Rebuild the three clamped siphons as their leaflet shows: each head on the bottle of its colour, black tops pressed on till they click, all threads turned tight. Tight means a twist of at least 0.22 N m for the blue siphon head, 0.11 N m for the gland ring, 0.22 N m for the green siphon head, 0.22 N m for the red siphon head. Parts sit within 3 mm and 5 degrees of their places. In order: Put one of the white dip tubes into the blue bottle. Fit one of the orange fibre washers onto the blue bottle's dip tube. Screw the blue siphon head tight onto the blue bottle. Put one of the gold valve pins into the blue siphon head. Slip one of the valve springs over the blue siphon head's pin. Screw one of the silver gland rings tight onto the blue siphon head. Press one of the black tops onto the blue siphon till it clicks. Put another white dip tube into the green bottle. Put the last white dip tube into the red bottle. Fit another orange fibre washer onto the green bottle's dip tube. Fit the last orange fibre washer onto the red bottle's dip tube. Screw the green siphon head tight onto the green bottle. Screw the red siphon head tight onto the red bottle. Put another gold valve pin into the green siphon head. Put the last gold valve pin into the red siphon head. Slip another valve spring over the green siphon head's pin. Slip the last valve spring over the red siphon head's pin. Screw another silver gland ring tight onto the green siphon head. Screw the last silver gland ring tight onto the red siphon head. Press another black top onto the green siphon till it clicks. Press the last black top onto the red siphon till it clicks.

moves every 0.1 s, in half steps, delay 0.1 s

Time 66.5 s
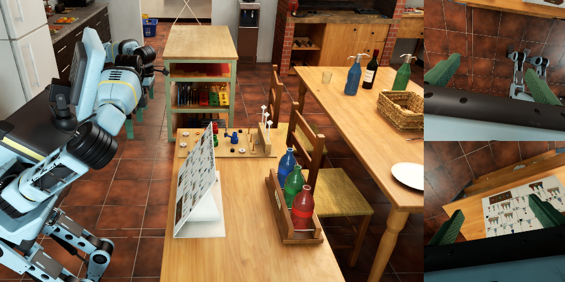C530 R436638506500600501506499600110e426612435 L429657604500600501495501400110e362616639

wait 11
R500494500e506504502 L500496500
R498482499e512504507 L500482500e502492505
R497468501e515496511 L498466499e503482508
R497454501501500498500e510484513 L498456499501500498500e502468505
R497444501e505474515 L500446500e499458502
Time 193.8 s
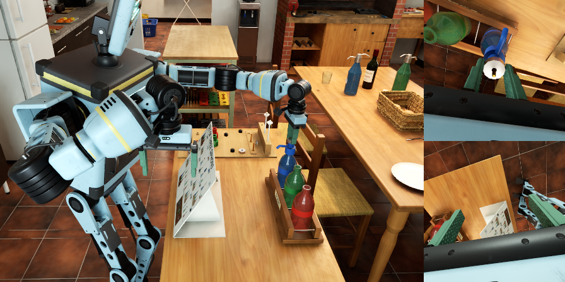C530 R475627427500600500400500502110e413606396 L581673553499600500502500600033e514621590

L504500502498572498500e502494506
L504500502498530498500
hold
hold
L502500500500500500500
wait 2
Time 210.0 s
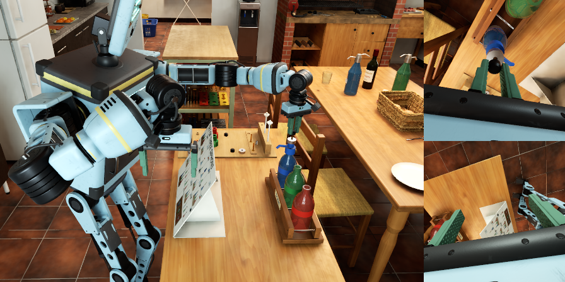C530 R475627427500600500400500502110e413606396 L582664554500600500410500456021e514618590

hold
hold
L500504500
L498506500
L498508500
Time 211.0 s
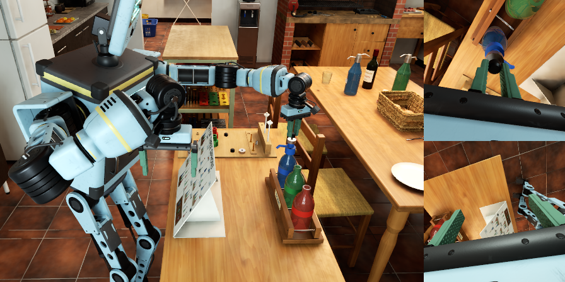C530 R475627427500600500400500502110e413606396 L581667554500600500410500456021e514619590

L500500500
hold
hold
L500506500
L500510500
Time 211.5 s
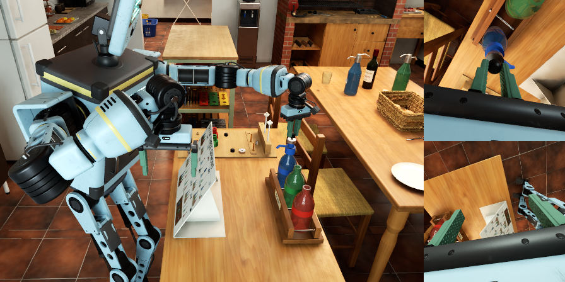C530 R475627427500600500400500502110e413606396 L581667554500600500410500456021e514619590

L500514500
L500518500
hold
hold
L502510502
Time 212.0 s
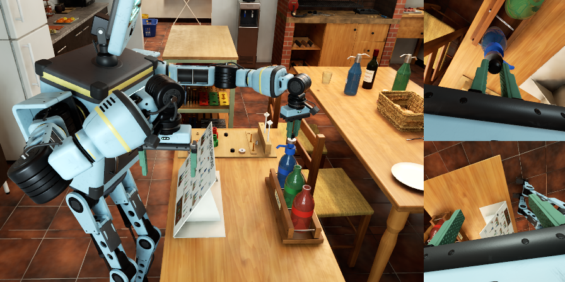C530 R474627427500600500400500502110e413606396 L581667553500600500410500456021e514620591

L502504502
L502500502
L502496502
hold
hold
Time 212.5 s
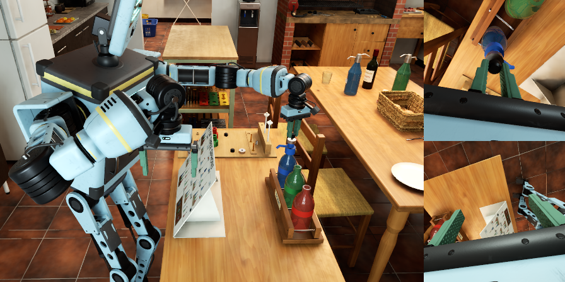C530 R475627427500600500400500502110e413606396 L581667553500600500410499456021e514620591

hold
hold
L500496500500500500511
hold
hold
L500504500
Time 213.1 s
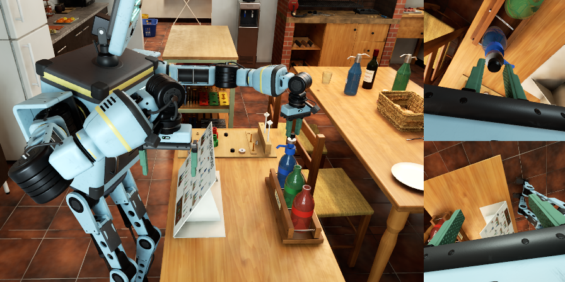C530 R475626427500600500400500502110e413606396 L581666554500600499410499456032e514619590

hold
hold
hold
L500482506
L499466516500498500500
L494468544500488500500e498482550
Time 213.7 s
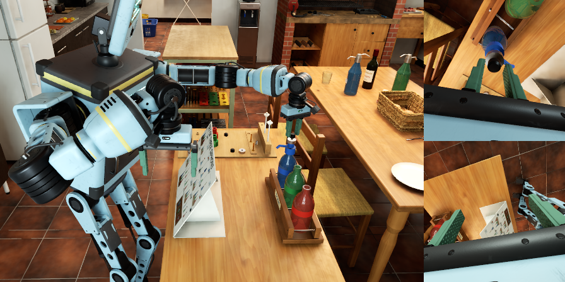C530 R475627427500600500400500502110e413606396 L581666554499600500410499456032e514619591

L490484571498476500503e495494582
L489494587496468498500e490506596
L489498589496464498500e483508591
L489504587496462500500
L489508587496462500500
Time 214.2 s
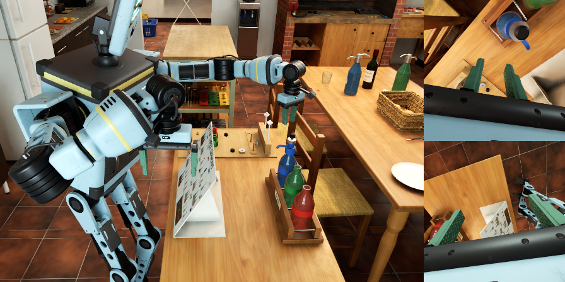C530 R475626427500600500400500502110e413606396 L579661572502600498422500437035e512618611

L491508588496462498500
L491508590498462496500
L491510590498462496500
L489512587498462498500
L489514585498462498500
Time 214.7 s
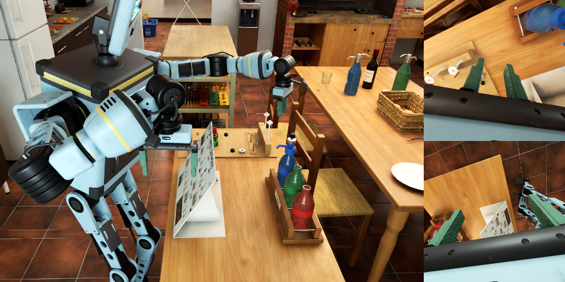C530 R475627427500600500400500502110e413606396 L576663596506600497450500413035e505621631

L491514586498462498500e464500553
L491516588498462496500
L491516588498464496500
L489520587498464496500
L491522586498462496500
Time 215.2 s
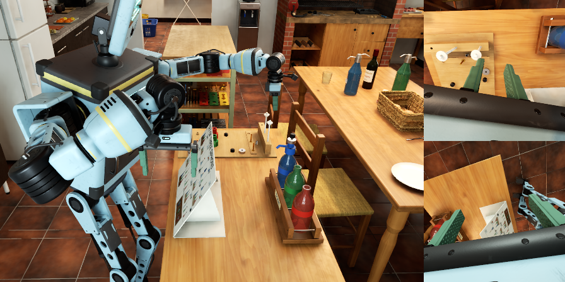C530 R475627427500600500400500502110e413606396 L573667620510599498484500401035e495622645

L491526586500462496500
L491528584500462496500
L491536584500462496500
L492542576500466498500
L493544556502476498500
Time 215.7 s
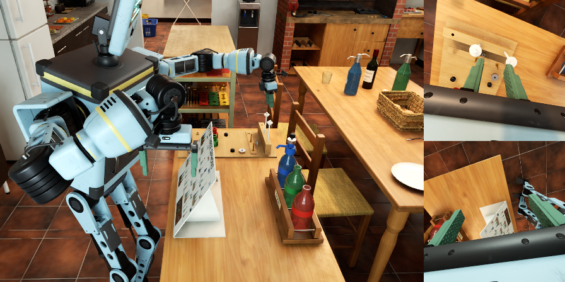C530 R475627427500600500400500502110e413606396 L570676646514599503523500403035e486624654

L496538530502488498500
L499524512
L500508504
hold
hold
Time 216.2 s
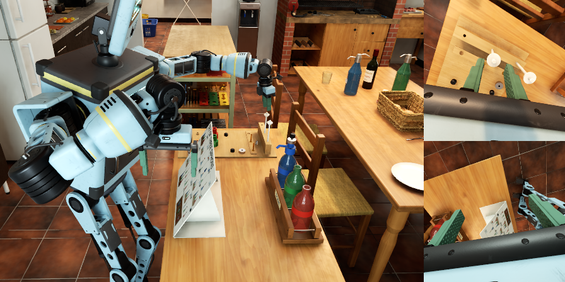C530 R475627427500600500400500502110e413606396 L569682652515599505531500405035e485625655

L502518500500500500485
L502536500
L502536500
L500526500
L500514500
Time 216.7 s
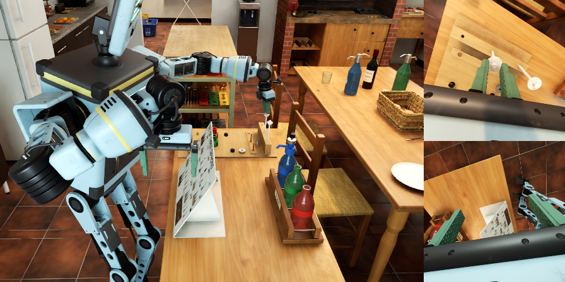C530 R475627427500600500400500502110e413606396 L569689652515599505531500405020e485627655

hold
hold
L500500498498500500480
hold
hold
hold
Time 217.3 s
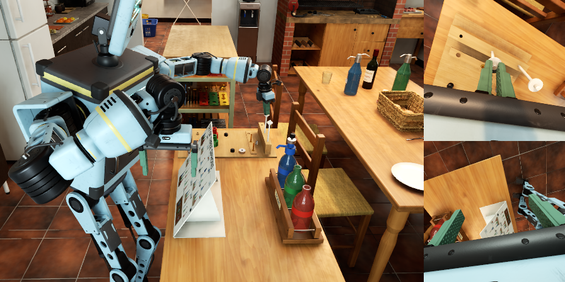C530 R475627427500600500400500502110e413606396 L569690652515599504531500405008e485627655

hold
hold
L500474502e500486502
L500448502
L500436500
L500434500
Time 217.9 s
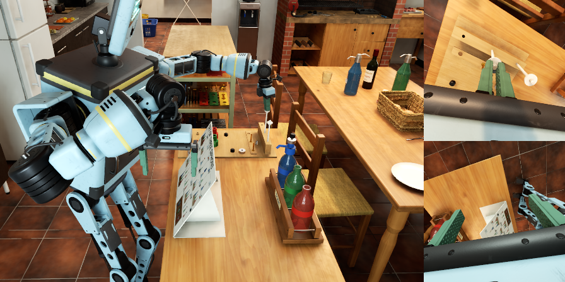C530 R475626427500600500400500502110e413606396 L569682652515599504531499405008e485625655

L500424498502502500500
L500416494502504500500
L497406482502510500500
L495402467500516500500
L492404453500518500500
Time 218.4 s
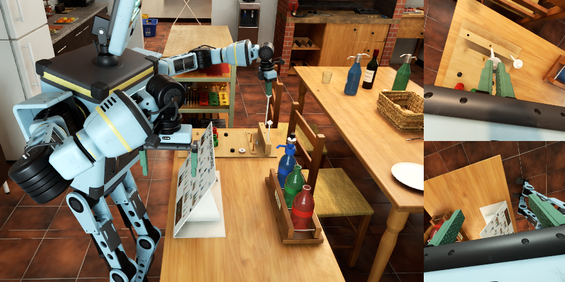C530 R475627427500600500400500502110e413606396 L569657648515599504524500403008e486619654

L489412441500518502500
L486422427502518502500e520474482
L485432416500518500500e520474482
L483442408500518500500
L481450406500516500500
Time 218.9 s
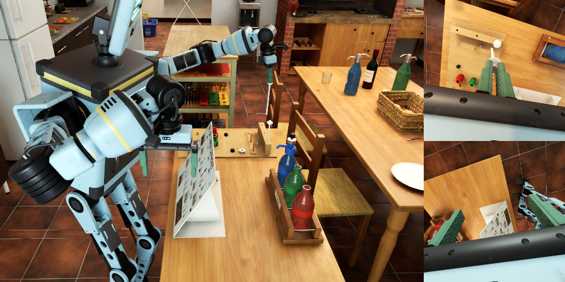C530 R475627427500600500400500502110e413606396 L565637627515599501507500400008e491613650

L480458402500516500500
L480466398500518502500
L480474396500518502500
L480480394498518500500e525478464
L479486392498518500500e521472466
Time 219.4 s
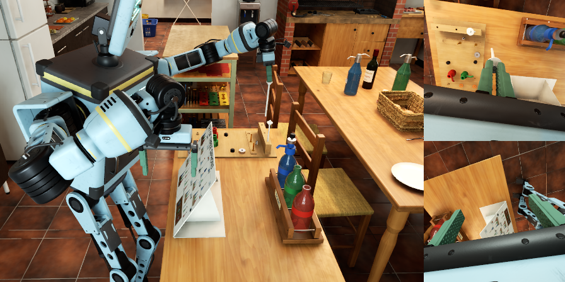C530 R475627427500600500400500502110e413606396 L560628599515599499491500400008e498610640

L478492394500518500500e521472462
L480504396500518500500e523478458
L482508402498516500500e521486460
L484522424498510502500
L490526455500504502500
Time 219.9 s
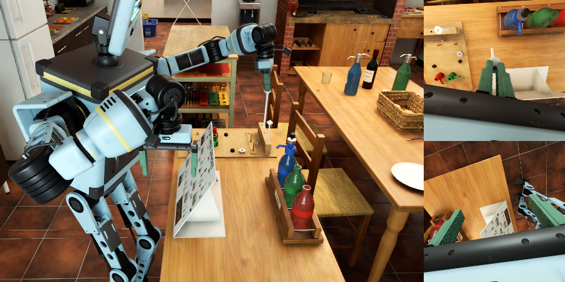C530 R475627427500600500400500502110e413606396 L555629573515599497477500403008e504605630

L497516482500502500500
L500506494
hold
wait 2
B501497500
B504491500
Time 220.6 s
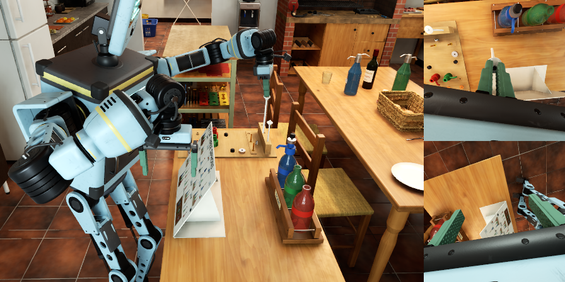C530 R475627427500600500400500502110e413606396 L555631570515599496476500403008e504606629

B507485500
B510479500
B512474500
B513470500
B514467499
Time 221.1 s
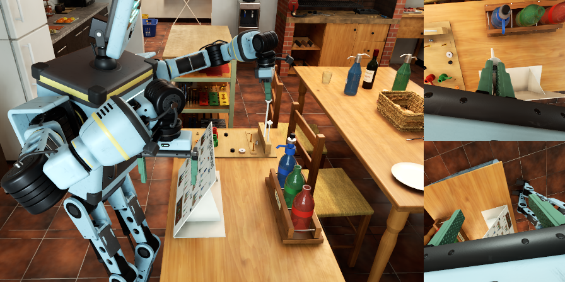C530 R475627417500600500400500502110e414606386 L556631561515599496476500403008e505606619

L498498500 B515466499
B516466500
B516466500
B514468500
B513470500
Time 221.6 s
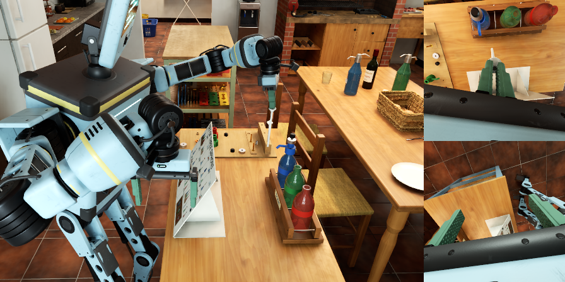C530 R476627397500600500400500502110e415606366 L557631540515599496476500403008e506606599

B511474500
B509480500
B507486500
B504491500
hold
